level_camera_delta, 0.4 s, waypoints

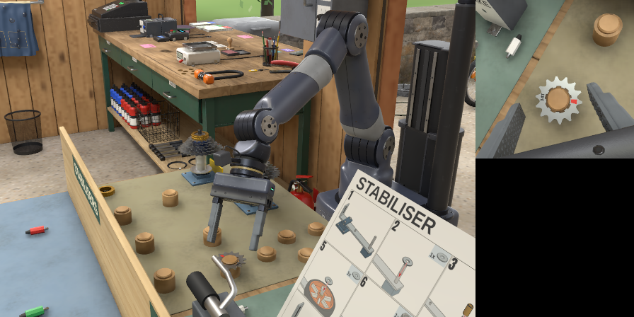R -12 510 861, -21 81 -54, -93 0 37, 74. Base. Camera 1457, 0 37 93, 100 1 0

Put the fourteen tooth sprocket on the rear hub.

R495525490 B500500500
